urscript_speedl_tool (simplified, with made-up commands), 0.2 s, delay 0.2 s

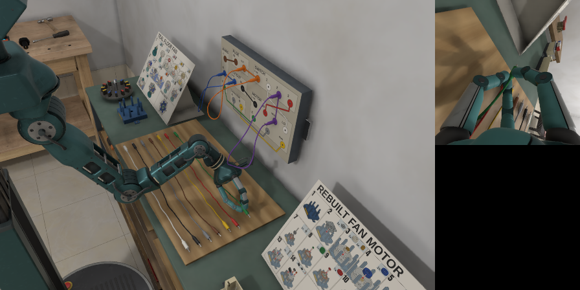R 96 857 733, 44 55 -71, -59 -42 -69, 4, tips 0 -5 152, 16 9 152, -7 4 154. Base. Camera 1766, 1 63 77, 100 -2 0

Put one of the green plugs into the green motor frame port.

speedl(in_tool([0.000, 0.000, 0.000, 0.00, 0.00, 0.00]), a=5)
rq_move(255)
set_thumb([0.000, 0.000, 0.000])
set_index([0.000, 0.000, 0.000])
set_middle([0.000, 0.000, 0.000])
set_base([0.000, 0.000, 0.00])
